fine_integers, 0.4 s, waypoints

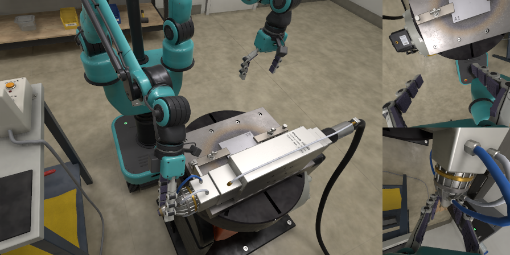R 739 -110 72, 49 -22 -84, 87 6 49, 33. L 431 335 166, 0 0 -100, 0 -100 0, 116. Camera 928 -163 642, -56 29 -77, 38 92 7
73910,-10996,7205,18333,18364,2693,3350,43126,33476,16581,31409,4,-26,11600

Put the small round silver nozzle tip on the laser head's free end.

73852,-11012,6898,16452,15499,6325,2401,43122,33463,16585,31417,2,-11,11600
